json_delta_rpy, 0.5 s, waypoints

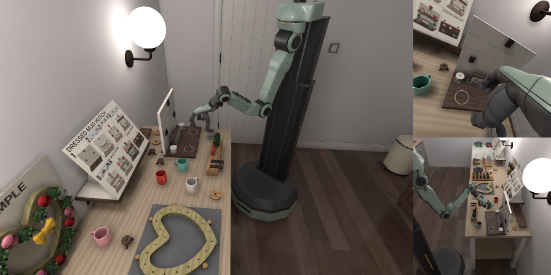R 562 -214 174, 10 2 -99, 31 -95 1, 64, tips 19 16 149, 31 100 150, 8 99 150, -13 49 79. Base. Camera 1325 604 896, -58 -58 -58, -71 71 -1

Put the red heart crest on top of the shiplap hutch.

{"arm": {"position": {"x": 11.7, "y": 118.4, "z": -45.4}, "rotation": {"roll": -0.7, "pitch": 5.4, "yaw": 16.7}, "grip": 0.27, "thumb": {"thumb_x": 0.0, "thumb_y": 14.2, "thumb_z": 0.1}, "index": {"index_x": 0.0, "index_y": -20.3, "index_z": 0.0}, "middle": {"middle_x": 0.0, "middle_y": -18.4, "middle_z": 0.1}, "ring": {"ring_x": 0.0, "ring_y": -0.5, "ring_z": -0.3}}}
